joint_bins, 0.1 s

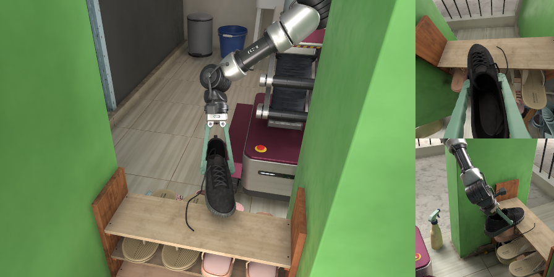R joints -7 95 -53 87 -43 -66 -120, 657 -202 458, 59 15 -79, 25 -97 0, 63. Torso joints 17. Camera 1338 -84 1017, -82 -18 -55, -22 98 1

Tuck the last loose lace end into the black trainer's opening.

127 128 129 120 125 135 135 132 128
